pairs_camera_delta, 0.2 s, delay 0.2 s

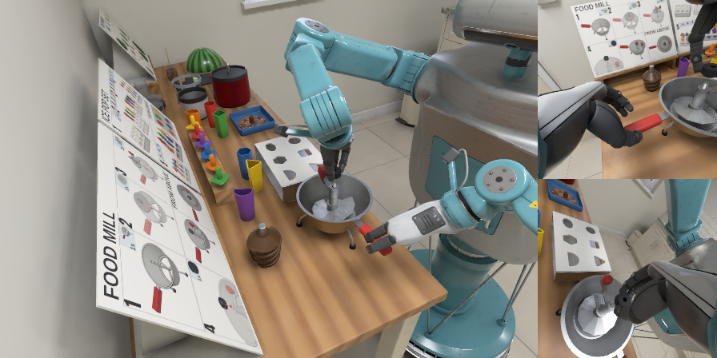R 145 -19 721, 8 78 62, 49 -57 65, 21, tips 15 27 124, 24 64 125, 6 64 125. L 224 112 634, -15 40 90, 89 -34 30, 40, tips 15 -20 124, 24 -74 125, 6 -75 126. Base. Camera 1404, -8 -77 -63

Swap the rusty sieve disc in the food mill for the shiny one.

R: position x=+3 y=+5 z=+4 rotation rx=-0.2 ry=-1.7 rz=-1.3 grip=-15 thumb thumb_x=+1 thumb_y=+17 thumb_z=-5 index index_x=-1 index_y=-9 index_z=-3 middle middle_x=+0 middle_y=-8 middle_z=-3 | L: position x=+0 y=+0 z=+0 grip=+1 thumb thumb_x=+0 thumb_y=+0 thumb_z=+0 index index_x=+0 index_y=+0 index_z=+0 middle middle_x=+0 middle_y=+0 middle_z=-1 | base forward=+0 left=+0 turn_left=+0.0
